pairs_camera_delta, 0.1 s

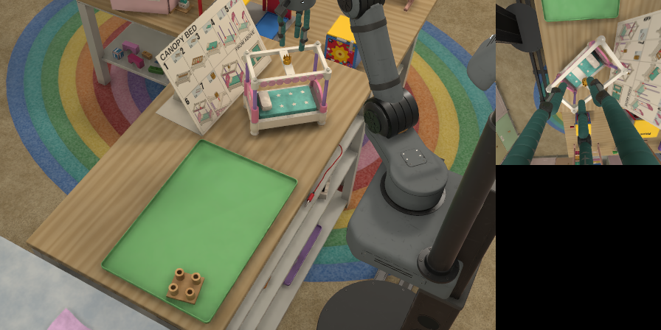R 130 -354 1761, -1 62 78, -98 14 -12, 50. Base. Camera 1496, -1 -62 -78

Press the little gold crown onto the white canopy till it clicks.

position x=+5 y=+2 z=-13 rotation rx=-0.6 ry=+0.4 rz=-0.3 | base forward=+0 left=+0 turn_left=+0.0
